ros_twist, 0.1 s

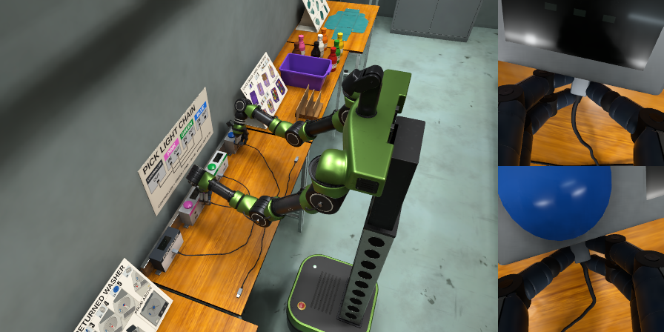R 687 -339 65, -2 -12 -99, -14 -98 12, 8, tips 0 -14 145, 12 12 147, -12 12 146. L 674 97 64, -3 12 -99, 11 -99 -13, 8, tips 0 13 144, 12 -14 146, -12 -11 147. Base. Camera -40 1027 1498, 31 -61 -73, -92 -40 -6

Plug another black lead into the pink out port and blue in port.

right_twist: {linear: {x: 0.020, y: 0.000, z: 0.006}, angular: {x: 0.00, y: -0.03, z: -0.01}}
right_gripper: {position: 0.000}
right_thumb: {thumb_x: 0.000, thumb_y: 0.000, thumb_z: 0.000}
right_index: {index_x: 0.000, index_y: 0.000, index_z: 0.000}
right_middle: {middle_x: 0.000, middle_y: 0.000, middle_z: 0.000}
left_twist: {linear: {x: 0.026, y: -0.001, z: -0.004}, angular: {x: 0.00, y: 0.00, z: 0.00}}
left_gripper: {position: 0.000}
left_thumb: {thumb_x: 0.000, thumb_y: 0.000, thumb_z: 0.000}
left_index: {index_x: 0.000, index_y: 0.000, index_z: 0.000}
left_middle: {middle_x: 0.000, middle_y: 0.000, middle_z: 0.000}
cmd_vel: {linear: {x: 0.000, y: 0.000}, angular: {z: 0.00}}
